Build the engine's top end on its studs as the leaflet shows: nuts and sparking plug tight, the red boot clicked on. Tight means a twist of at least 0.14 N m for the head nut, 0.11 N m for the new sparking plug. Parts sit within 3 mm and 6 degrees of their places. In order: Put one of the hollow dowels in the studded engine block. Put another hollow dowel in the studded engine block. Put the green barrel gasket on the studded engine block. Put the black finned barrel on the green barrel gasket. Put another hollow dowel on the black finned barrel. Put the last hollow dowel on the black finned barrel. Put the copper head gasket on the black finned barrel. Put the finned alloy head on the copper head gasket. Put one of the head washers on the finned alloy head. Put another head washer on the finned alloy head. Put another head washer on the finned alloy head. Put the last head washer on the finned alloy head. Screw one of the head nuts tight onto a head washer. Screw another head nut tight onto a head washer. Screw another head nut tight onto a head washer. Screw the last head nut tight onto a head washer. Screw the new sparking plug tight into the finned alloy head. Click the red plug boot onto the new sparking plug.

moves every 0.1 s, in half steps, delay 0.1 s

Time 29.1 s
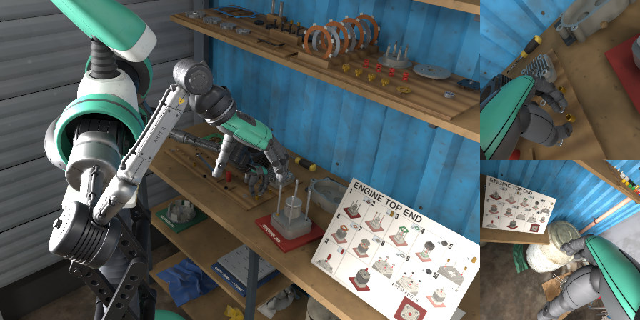C532 R509620433501600500599499513096t515488623i521606624m504606625r487607622l472604602e439637401 L526751599500600500426500433025t515473625i524433625m507433626r490460566l479461559e429694617

L500516500
L500508500
hold
L500500500
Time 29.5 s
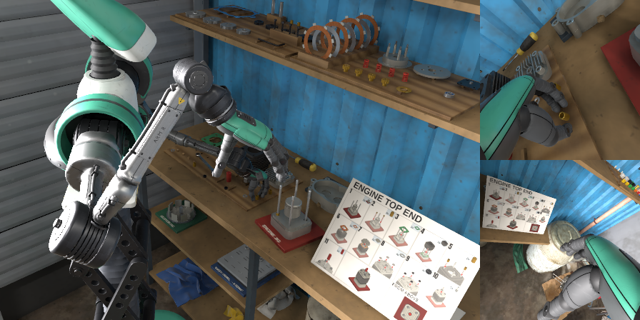C532 R509620433501600500599499513096t515488623i521606624m504606625r487607622l472604602e439637401 L526755599500600500426500433025t515473625i524433625m507433626r490460566l479461559e429695616

hold
Lt500496500i500503500m500503500
Lt500493500i500505500m500506500
Li500505500
Lt500494500i500505500m500506500
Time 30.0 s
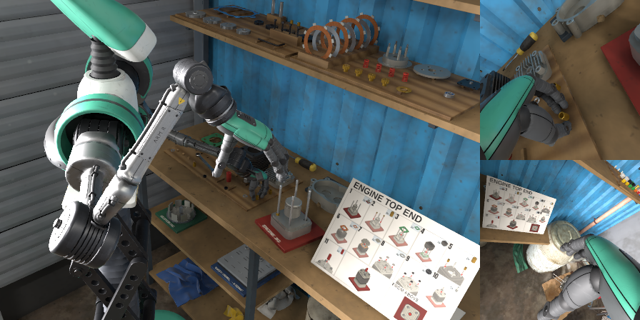C532 R509620433501600500599499513096t515488623i521606624m504606625r487607622l472604602e439637401 L526755599500600500426500433015t515468625i524437625m507438626r490460566l479461559e429695616

Lt500495500i500505500m500506500
Lt500494500i500505500m500506500
Lt500494500i500506500m500506500
Lt500499499i500506499m500501499
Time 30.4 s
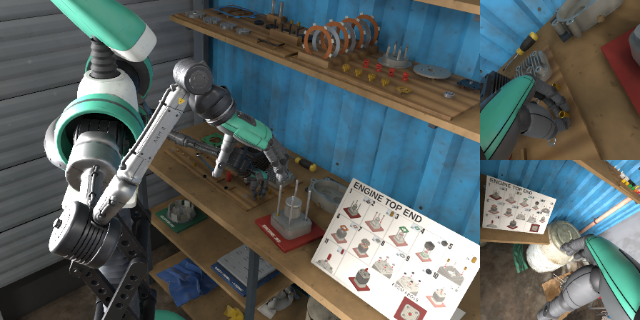C532 R509620433501600500599499513096t515488623i521606624m504606625r487607622l472604602e439637401 L526755599500600500426500433005t515463625i524442626m507443626r490460566l479461559e429695616

Lt500495498i499502499m499503498
Lt500490497i499502499m499504498r500500499l500500499
Li499501500r500500497l500500497
Lt501492498i499502499
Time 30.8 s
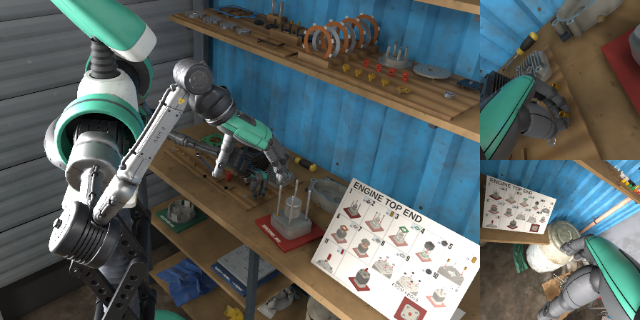C532 R509620433501600500599499513096t515488623i521606624m504606625r487607622l472604602e439637401 L526755599500600500426500433003t515462625i524443626m506444626r490460565l479461559e429695616

Li499504498r500500497l500500497
Lr500500497l500499498
hold
L500498500
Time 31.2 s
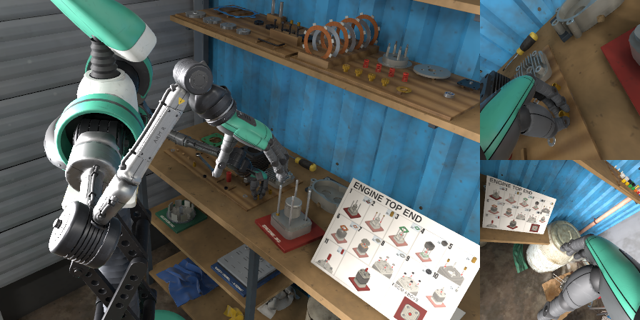C532 R509620433501600500599499513096t515488623i521606624m504606625r487607622l472604602e439637401 L526755599500600500426500433003t515462625i524443625m506444626r490460561l478460555e429695616

L500488500t500493498r500499499l500500499
L500478500
L501474499
L504472496499502501500
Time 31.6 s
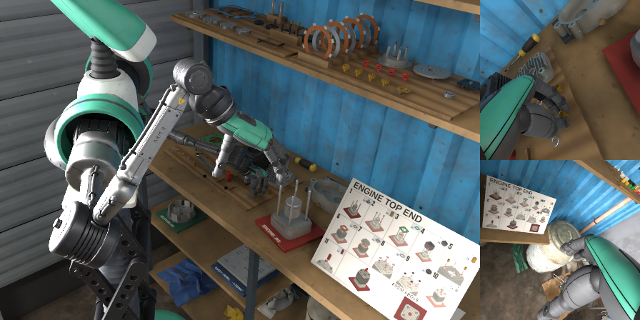C532 R509620433501600500599499513096t515488623i521606624m504606625r487607622l472604602e439637401 L526752599500600500426500433003t515462625i524443625m506444626r490459560l478460554e429695617

L510460490499504501500
L517440483500508500500e518488510
L526420475500514500500e530486510
L533404468500518500500e541484504
